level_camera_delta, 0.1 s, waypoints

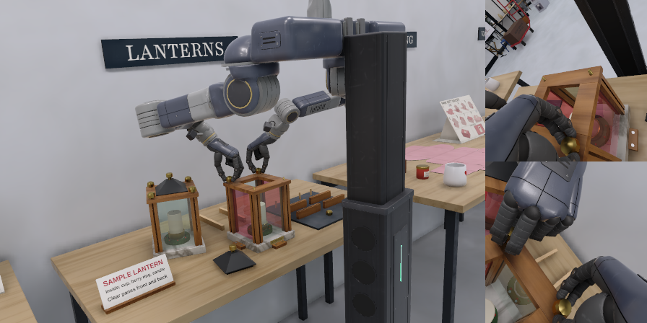R 30 365 1387, -1 100 -1, -87 0 49, 16, tips 14 32 124, 23 63 125, 6 63 125, -10 43 56, -22 42 51. L -76 366 1308, 1 100 1, -98 0 20, 16, tips 15 -32 124, 24 -63 125, 6 -63 125, -10 -43 56, -22 -42 51. Base. Camera 591, -2 23 97, 100 8 0

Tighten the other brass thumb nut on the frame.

R498498500500547499486t504516495i499492497m500496499r500500500l501499501 L500498502499545501486t500484495i498508498m500507497r500500500l501501501 B500500500
